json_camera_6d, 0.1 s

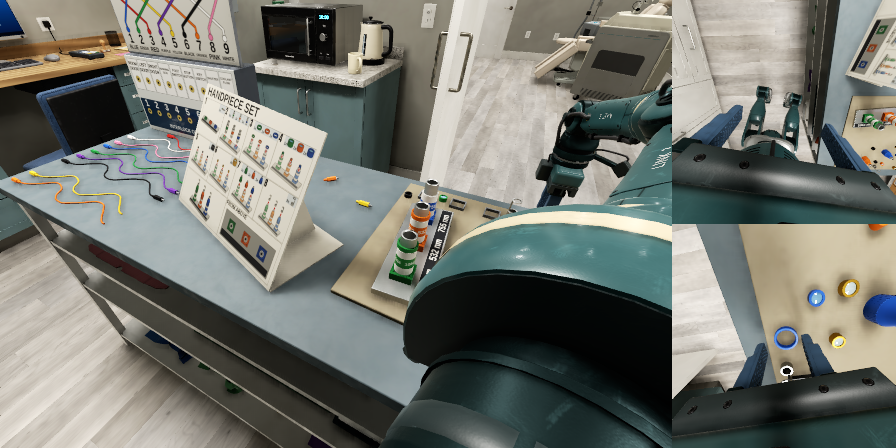R 470 -30 702, 1 78 62, -43 56 -71, 48. L -241 -38 134, 0 79 62, 68 -45 58, 110. Base. Head -47 38. Camera 454, 0 -79 -62
{"right": {"position": [0.470, -0.030, 0.702], "rotation": [0.903, 0.263, -0.340, -0.430, 0.562, -0.707], "gripper": 0.048}, "left": {"position": [-0.241, -0.038, 0.134], "rotation": [-0.731, -0.421, 0.537, 0.682, -0.451, 0.575], "gripper": 0.110}, "base": [0.000, 0.000, 0.000], "head": [-0.819, 0.664]}

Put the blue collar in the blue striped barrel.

{"right": {"position": [0.469, -0.025, 0.705], "rotation": [0.903, 0.262, -0.341, -0.431, 0.562, -0.706], "gripper": 0.048}, "left": {"position": [-0.241, -0.038, 0.135], "rotation": [-0.731, -0.421, 0.537, 0.682, -0.451, 0.575], "gripper": 0.110}, "base": [0.000, 0.000, 0.000], "head": [-0.819, 0.664]}
